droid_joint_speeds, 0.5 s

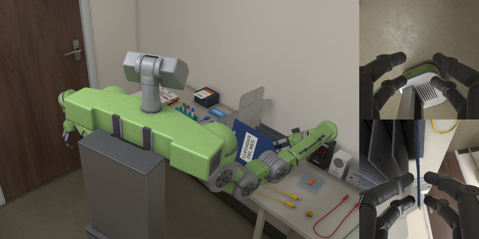R joints 23 47 26 33 109 -147 -107, 654 -246 201, 8 73 -67, -95 26 17, 12, tips 18 -14 146, 18 14 147, -18 14 146, -18 -14 147. L joints 70 -7 85 32 55 -141 138, 234 621 106, 0 0 -100, 90 -44 0, 33, tips 18 25 147, 18 -25 147, -18 -25 147, -18 25 147. Torso joints 671. Base. Camera -698 -557 1198, 71 44 -55, 54 -84 2

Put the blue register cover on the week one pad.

[0.00, -0.01, 0.01, 0.00, 0.00, 0.00, 0.00, 0.98, 0.000, 0.008, 0.002, 0.000, -0.009, 0.000, 0.000, -0.011, -0.001, 0.000, 0.012, 0.000, 0.00, 0.00, 0.00, 0.00, 0.00, 0.00, 0.00, 0.73, 0.000, 0.000, 0.000, 0.000, 0.000, 0.000, 0.000, 0.000, 0.000, 0.000, 0.000, 0.000, 0.000, 0.000, 0.000, 0.000]
